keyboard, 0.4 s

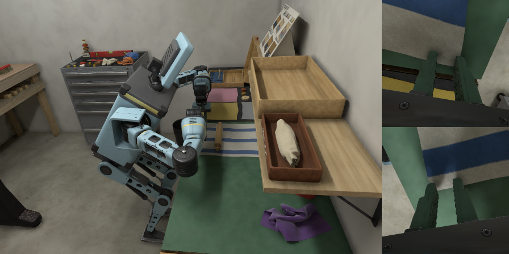R -36 808 1101, -1 100 0, 99 1 -16, 21. L 10 811 1410, 1 100 1, -98 1 18, 22. Base. Camera 833, -4 52 86, 100 8 0

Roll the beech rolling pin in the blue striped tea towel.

R> a1 f11 w3 L> a1 f11 s1
